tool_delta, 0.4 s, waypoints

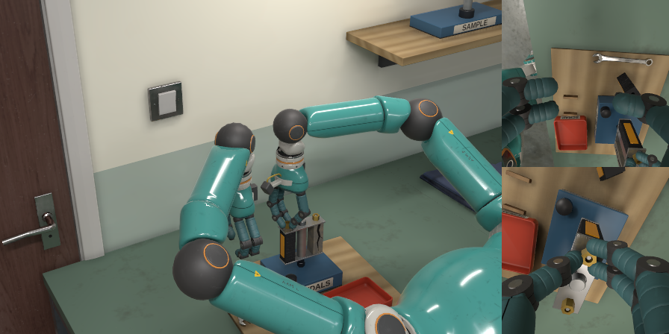R 72 904 1368, 0 100 -1, -75 1 66, 3, tips 0 -10 145, 12 9 147, -12 9 146. L -38 851 1197, 0 100 0, -44 0 90, 45, tips 0 32 129, 12 -30 131, -12 -30 131. Base. Camera 1962, -1 49 87, 100 1 0

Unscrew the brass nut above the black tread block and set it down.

R496502499501500388498t500509496i500493497m500493498 L500500501500500500501t500500500i500499500m500499500 B500500500
